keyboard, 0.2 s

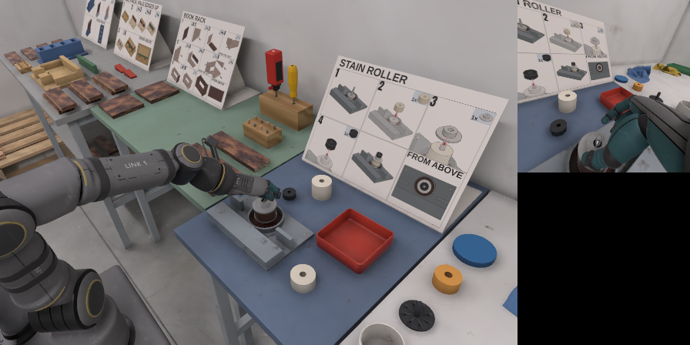R -37 540 634, 21 83 51, 94 -2 -35, 33, tips 12 8 105, 13 70 105, 6 37 62. Base. Camera 630, -5 60 80, 100 9 0

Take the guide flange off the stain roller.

> e1
